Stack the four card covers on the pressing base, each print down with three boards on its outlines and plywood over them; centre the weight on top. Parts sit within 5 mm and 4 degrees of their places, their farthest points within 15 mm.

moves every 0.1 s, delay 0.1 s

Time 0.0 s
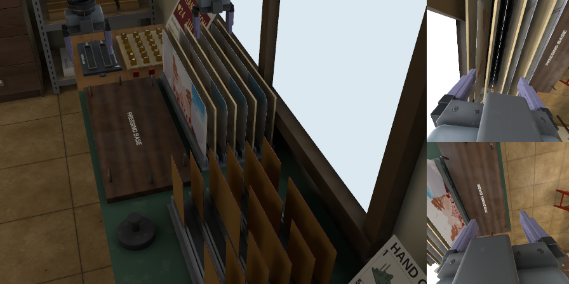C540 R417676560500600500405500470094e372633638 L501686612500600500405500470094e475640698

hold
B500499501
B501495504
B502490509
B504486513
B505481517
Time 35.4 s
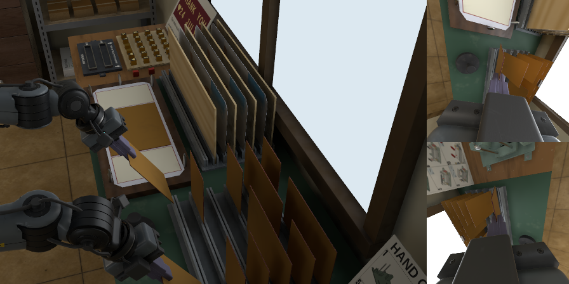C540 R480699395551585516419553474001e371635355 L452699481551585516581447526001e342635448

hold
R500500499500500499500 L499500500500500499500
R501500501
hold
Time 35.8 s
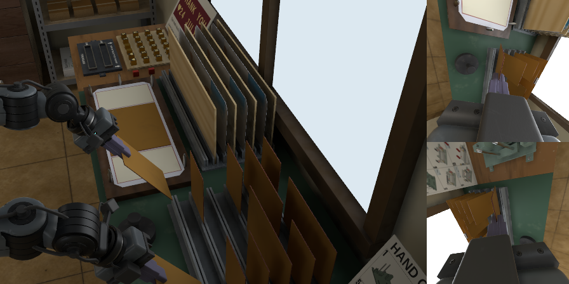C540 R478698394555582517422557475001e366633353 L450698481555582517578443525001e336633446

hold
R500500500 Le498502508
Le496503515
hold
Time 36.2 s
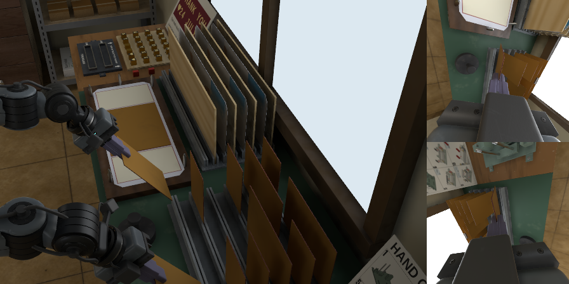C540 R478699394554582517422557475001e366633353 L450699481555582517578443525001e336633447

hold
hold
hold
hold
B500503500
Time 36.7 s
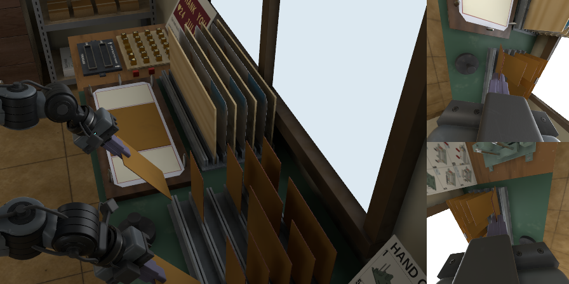C540 R478699394554582517422557475001e366633353 L450699481555582517578443525001e335633450

B500509500
B499517500
B499525500
B499532500
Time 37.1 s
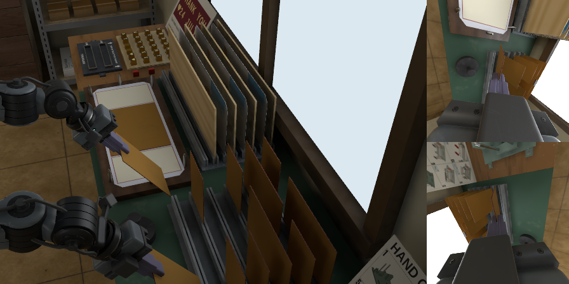C540 R476698398554582517422557475001e365633357 L448699486555582517578443525001e334633453

B499539500
B498546500
B498551500
B498556500
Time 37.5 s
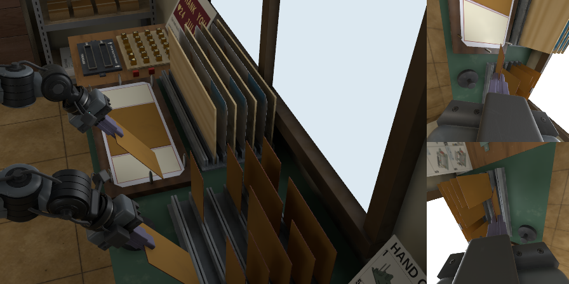C540 R470698416554582517422557475001e359633373 L442699503555582517578443525001e328633469

B498561500
B497564500
B497567500
B498569499
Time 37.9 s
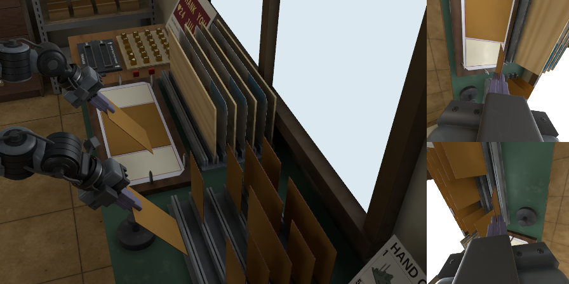C540 R460698442554582517422557475001e350633398 L433699529555582517578443525001e319633494

B498569499
B497569500
B497568500
B498566500
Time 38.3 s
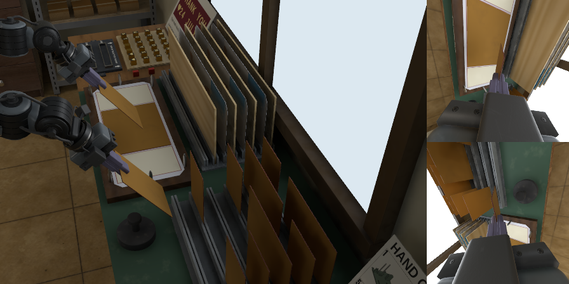C540 R450699471554582517422557475001e339633427 L422699558555582517578443525001e308633523

B498563500
B498560500
B498555500
B498550500
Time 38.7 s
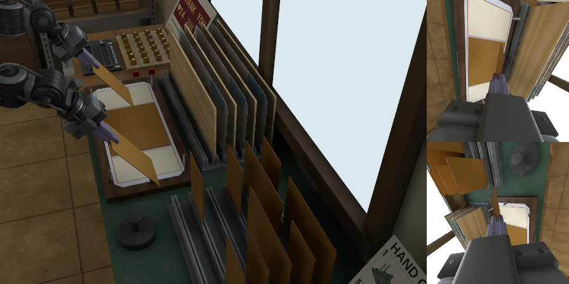C540 R440699497554582517422557475001e329633454 L413699585555582517578443525001e299633550

B498544500
B498537500
B499530500
B499523500
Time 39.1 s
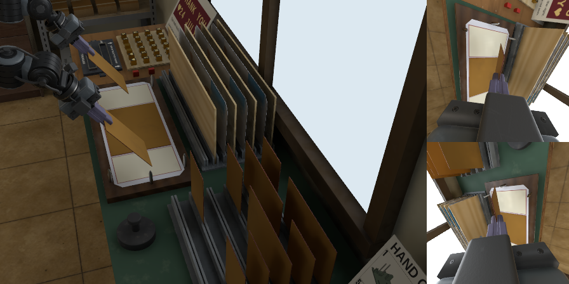C540 R434699515554582517422557475001e322633473 L406698602555582517578443525001e292633569

B499516500
B500508500
hold
hold
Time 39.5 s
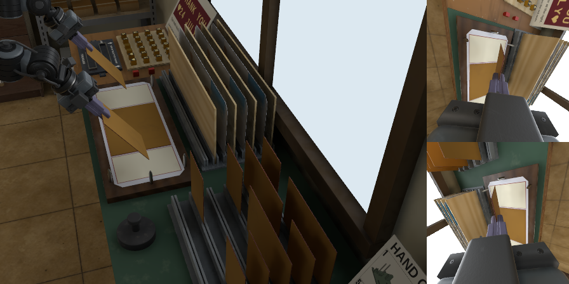C540 R432699521554582517422557475001e320633480 L404699608555582517578443525001e289633576

hold
hold
hold
R501501500 L501501500
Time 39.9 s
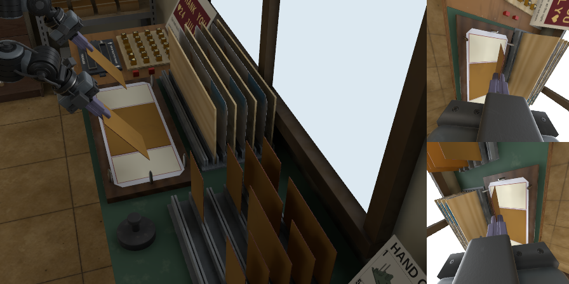C540 R432699520554582517422557475001e320633480 L404699607555582517578443525001e289633576

R504505502501500497500 L504505502501500497500
R508510505502500494500 L508510504502500494500
R513518508503500490500 L513517507503500490500
R519524511505500486500 L519524510504500486500
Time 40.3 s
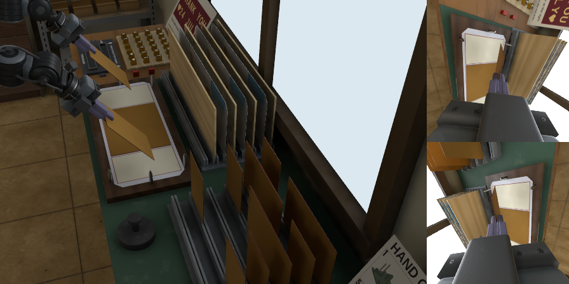C540 R435702522560578519426562476001e321633480 L407702609560578519574437524001e290634577

R520530511505500485500 L520530511505500485500
R518534509505500485500 L517535510505500485500
R511535506504500488500 L511535506503500488500
R504533502502500492500 L504533502502500492500
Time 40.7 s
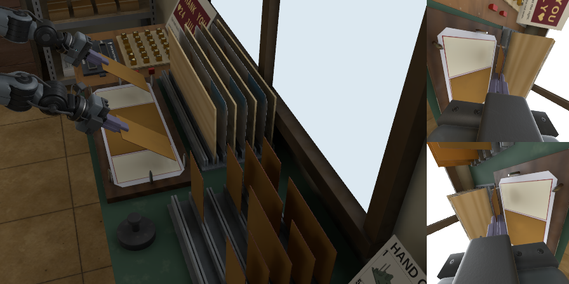C540 R443716526575562524441579481001e328636482 L415716613575562524559421519001e296636581

R500526500501500496500 L500525500
R500517499501500499523 L500516499500500499523
R500508500 L501508500
R500502500
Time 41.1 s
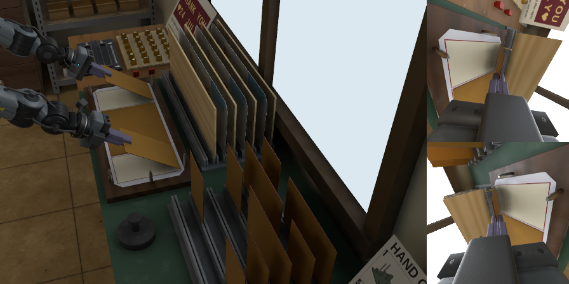C540 R443726526578557525446582483001e335638483 L415726613578557525555418518001e302638584

hold
L499500500
hold
R499501500 L499501500
R495507499 L496506499
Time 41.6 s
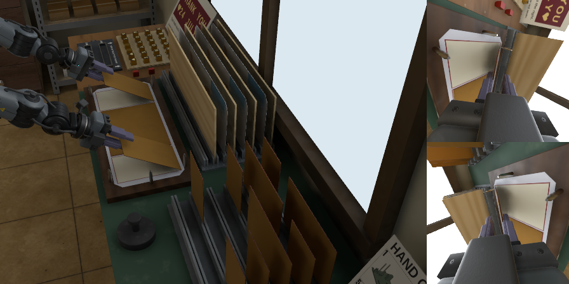C540 R443726526578557525445582483024e336638483 L415726613578557525555418518024e303638584

R490514497 L491513497
R486520496 L486521496
R485526495 L484525495
R487527495 L486526496
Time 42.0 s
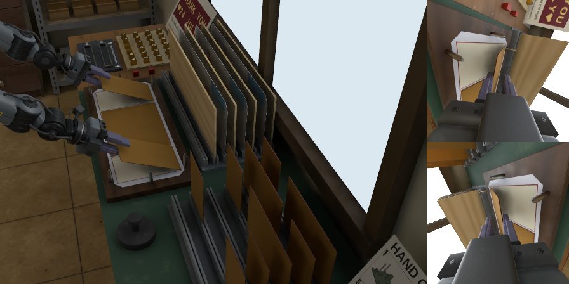C540 R439732525578557525445582483024e336638484 L412732612578558525555418518024e304639584

R488524496 L489524496
R490518497 L491519497
R489512497 L491513497
R489502496 L488504496
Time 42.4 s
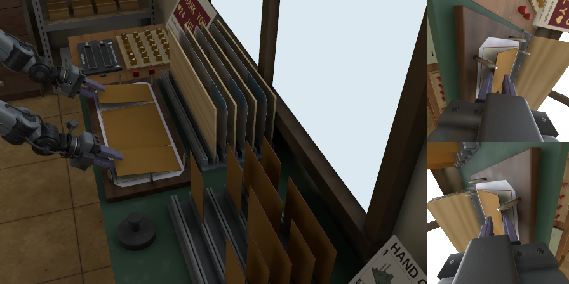C540 R434742523578557525446582483024e341639485 L406742610578557525555418518024e308639585

R488491496 L487495496
R490478496e472494487 L489482496
R496467496499500502500 L495469499500500501500e468493494
R510466491498500506500 L503466504499500504500
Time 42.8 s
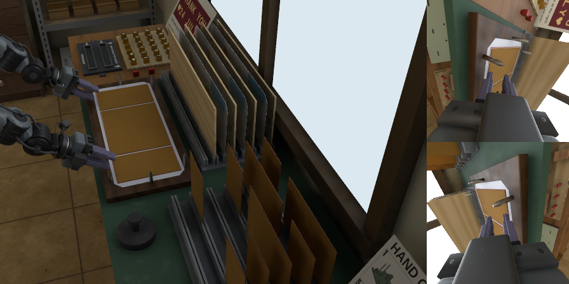C540 R429738522578557525445582483024e334638482 L401739609578558525555418518024e302638583

R523470485497500510500 L511468512497500508500
R535475480496500513500 L522473518496500513500
R539479477495500516500 L526478521495500516500
R541480477495500517500 L528479523495499517500
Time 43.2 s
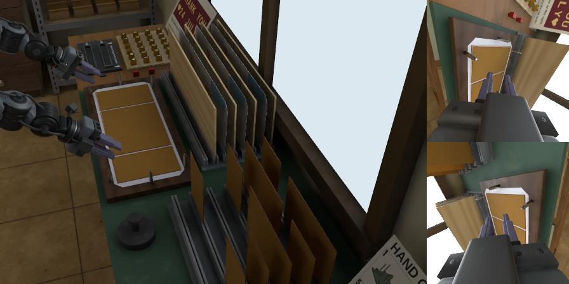C540 R438725515569569522434572479024e330637476 L405726613570568522565427521024e295637583

R541479477495500517500 L527479524495499517500
R539480477494499517500 L527479523494500517500
R539479476494500517500 L526479523494500518500
R539479476495500517500 L526478523494500518500
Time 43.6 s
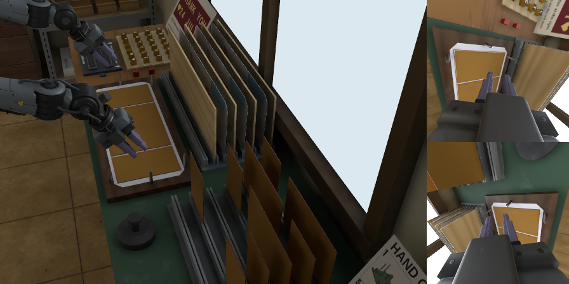C540 R456716505549586516418551474024e346640475 L417716624550585516581447527024e308640589

R539479476495500518500 L526478523494500518503
R539479476494500518500 L526478522495500518500
R539478477495500517500 L526478522495500518500
R537478477495500516500 L524479521494500517500
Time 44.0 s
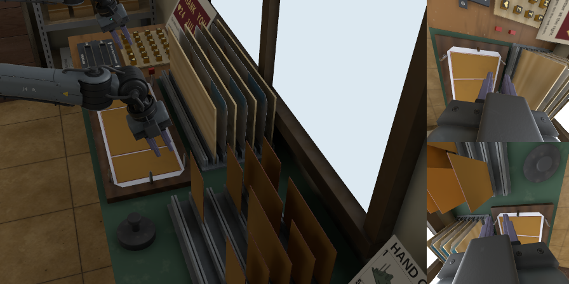C540 R473706495525597508408526470024e371639478 L429706634525596508592473530024e331640599

R533480479495500515500 L522480520495500515500
R525485484496500512500 L516485514496500511500
R515490490498500508500 L510490509498500508500
R506496495 L503496504
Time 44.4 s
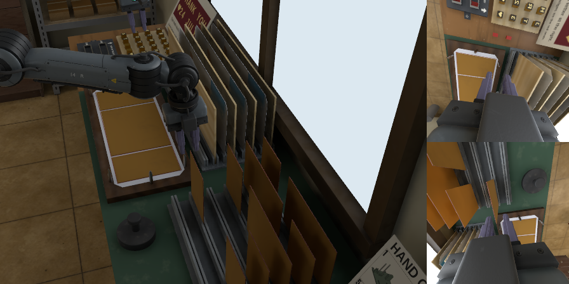C540 R488698486503600501405503469024e397630479 L439697643504600501595496531027e353632609

hold
R499501499499500500500
hold
hold
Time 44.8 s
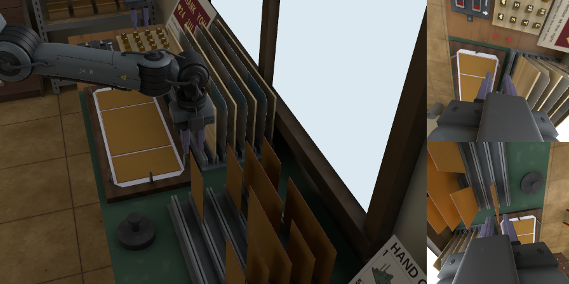C540 R490697485500600500405500469024e401627478 L440696644500600500595500531027e356630611

B500499500
B503493500
B507483500
L502500498499500500500 B513472500
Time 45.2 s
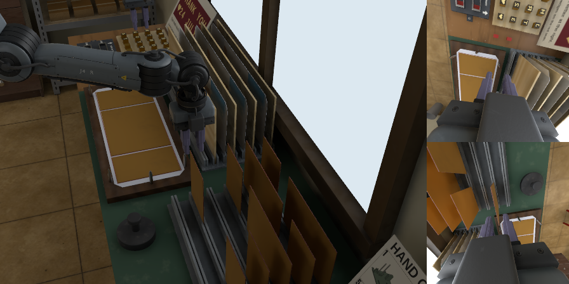C540 R490697484500600500405500469024e402627477 L440697643500600501595500531027e357630610

B517461500
B521453500
B523447500
B525444500
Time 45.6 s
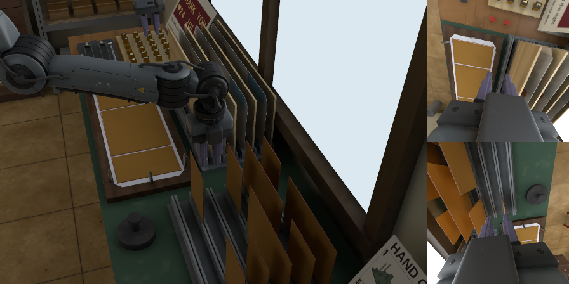C540 R502697471500600500405500469024e413627464 L452697630500600500595500531027e369630596

B525443500
B524446500
B522450500
B519457500
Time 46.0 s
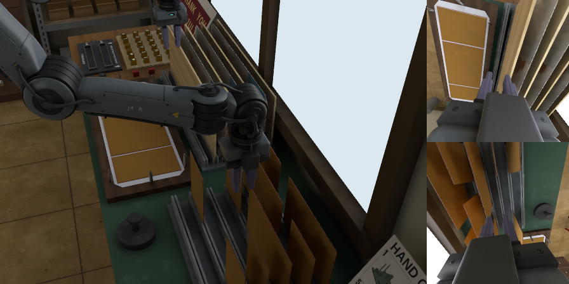C540 R520696450500600500405500470024e431627444 L471697609500600500595500531027e387630576

B514467500
B510477500
B505489500
hold
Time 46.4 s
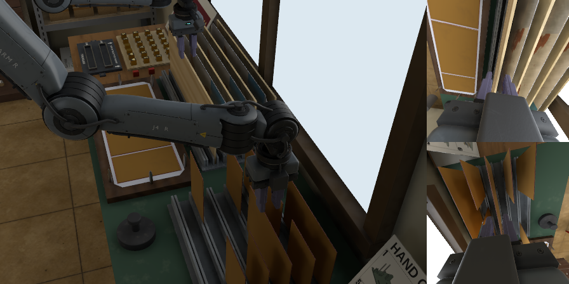C540 R532696437500600500405500470024e443627431 L482697596500600500595500531027e398630563

hold
hold
hold
hold
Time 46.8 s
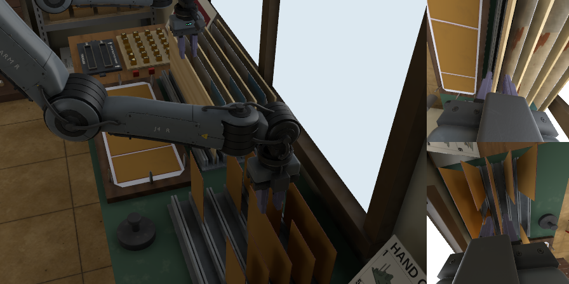C540 R532697437500600500405500469024e443627431 L482697596500600500595500531027e398630563

hold
L501506499
L502512499
L502518499
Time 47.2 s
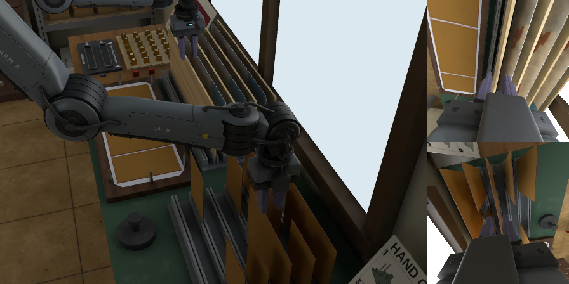C540 R532697437500600500405500470024e443627431 L482698596500600500595500531027e399630563

L501520499
L500518499
L500514500
L500508500
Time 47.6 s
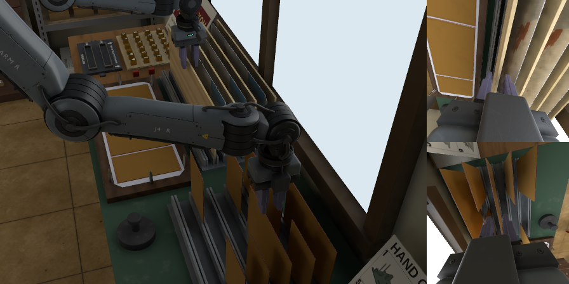C540 R532697437500600500405500470024e443627431 L483706595500600500595500531027e401629563

hold
hold
L500500500500500500473
hold
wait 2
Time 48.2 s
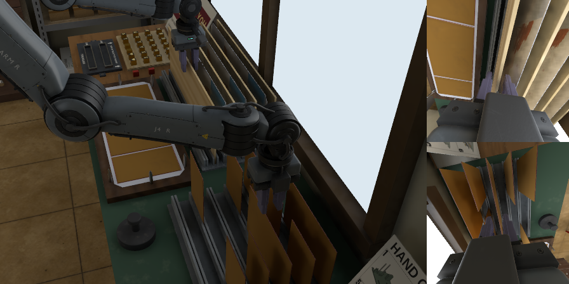C540 R532697437500600500405500469024e443627431 L483708595500600500595500531027e402628563

hold
hold
L500499500
L500495500
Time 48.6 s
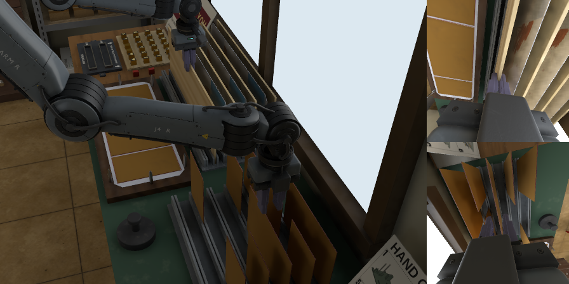C540 R532697437500600500405500469024e443627431 L483708595500600500595500531006e402628563

L501489501
L501481501
L500476501
L500478500
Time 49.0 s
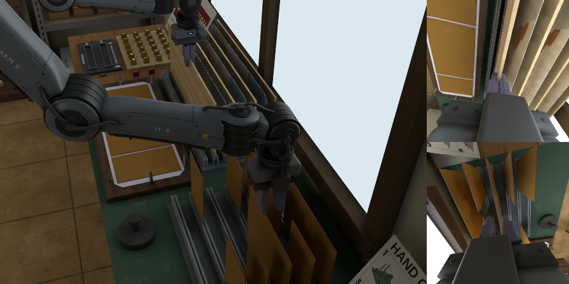C540 R532697437500600500405500469024e443627431 L483702595500600500595500531006e401629563

L501484500
L501492500
L500497501
hold
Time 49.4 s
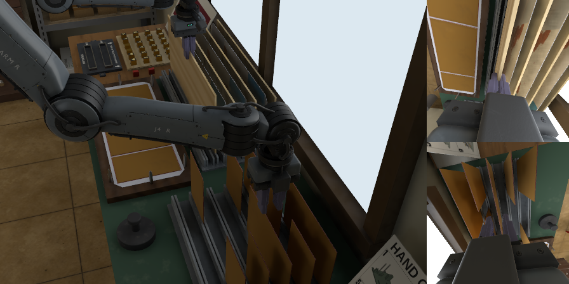C540 R532697437500600500405500469024e443627431 L483697595500600500595500531006e399630563

hold
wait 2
L496495496501500498500
L490490491502500495500
L480484484503500492500
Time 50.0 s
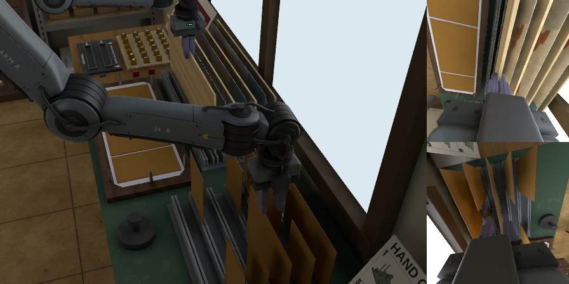C540 R532696437500600500405500470024e443627431 L482696595501600500595499531006e397631562

L473480479504501488500
L466487477504501486500
L460496479504500485500
L457504481505500484500
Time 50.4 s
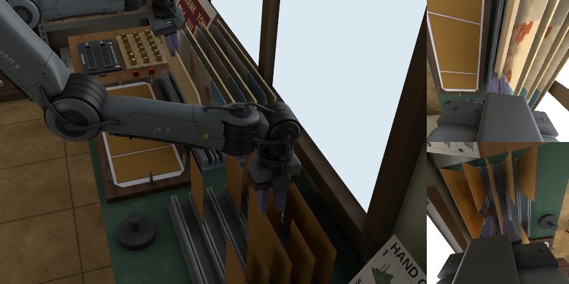C540 R532697437500600500405500469024e443627431 L471690586519598506593481530006e375639553

L457509483505500484500e429498470
L457512484505500485500
L457511485505500485500
L458510485504500485500
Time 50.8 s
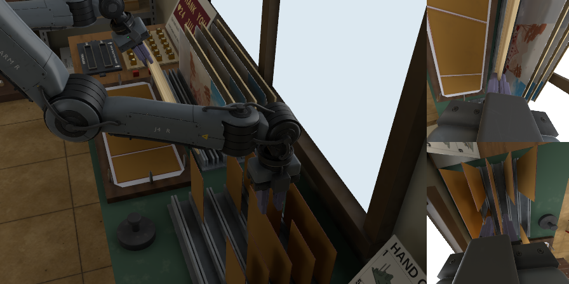C540 R532697437500600500405500470024e443627431 L451693578542590514585456527006e344639539

L462510486504500486500
L471507490504500490500
L482503493502500494500
L493501497501500496500
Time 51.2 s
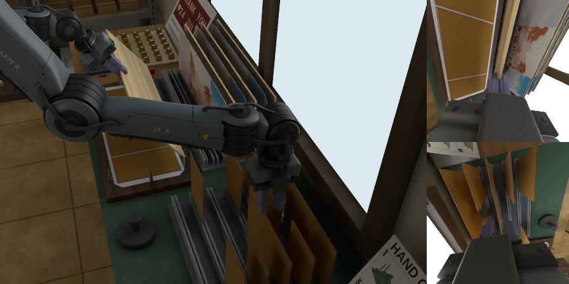C540 R532697437500600500405500470024e443627431 L435698572559579519575438524006e322629527

hold
hold
hold
hold
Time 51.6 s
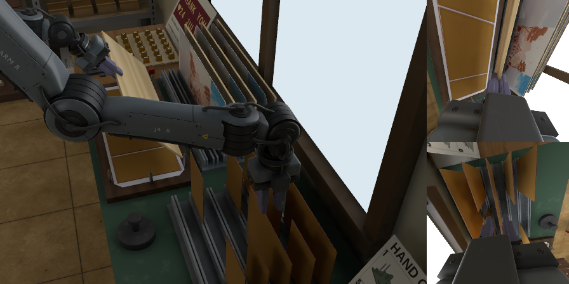C540 R532697437500600500405500470024e443627431 L433699571561577519573436523006e320628526

hold
L501499501
hold
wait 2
L499505500501500497500
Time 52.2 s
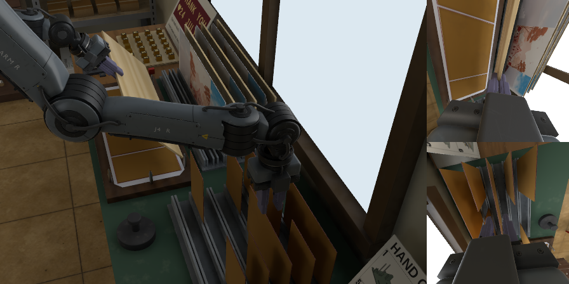C540 R532697437500600500405500469024e443627431 L433699571561577519573436523006e320628527

L498512500501500496500e498500504
L496520499501500496500e499501505
L497524499501500495500e502502504
L498526498501500495500e504503503
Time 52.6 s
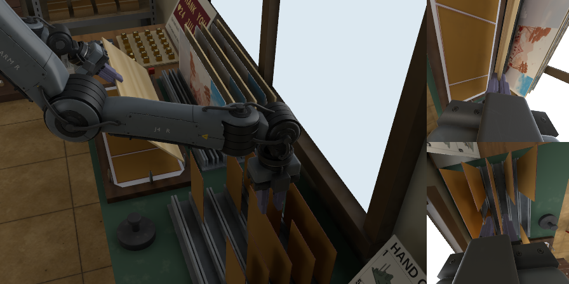C540 R532697437500600500405500469024e443627431 L432706571565574520570432522006e320628528

L498523499501500496500e506503504
L500517500501500498500e506503503
L502511501500500500528
L503505500500500500500
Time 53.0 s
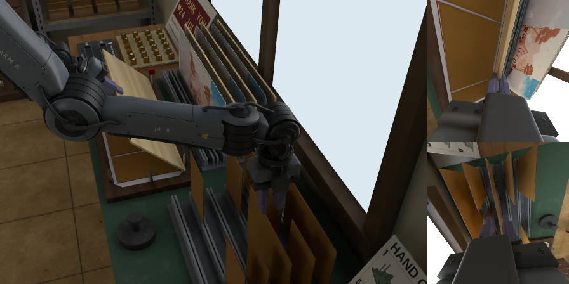C540 R532697437500600500405500470024e443627431 L432715571567571521567429522006e322629529

hold
hold
hold
hold
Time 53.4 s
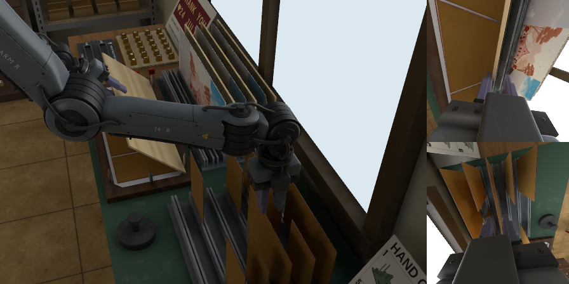C540 R532697437500600500405500469024e443627431 L432716571567571521567429522033e323630530

L499501500
L495506499
L490512497
L485519495
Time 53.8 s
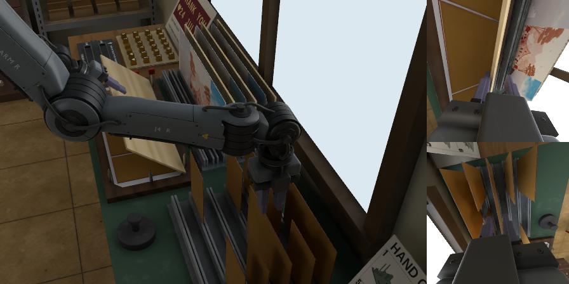C540 R532697437500600500405500469024e443627431 L431718570568571521567429522034e323630530

L482524495
L482527495
L484528495
L487527495
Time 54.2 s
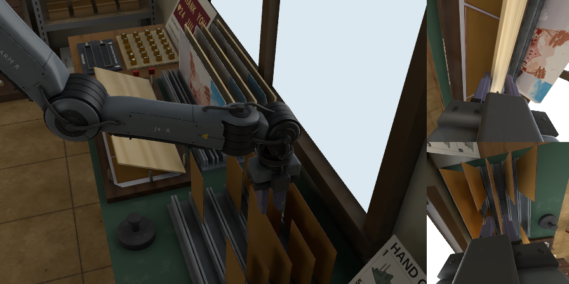C540 R532697437500600500405500469024e443627431 L423729568568571521567429522034e323630530

L490526497
L493523498
L494518498
L492512497
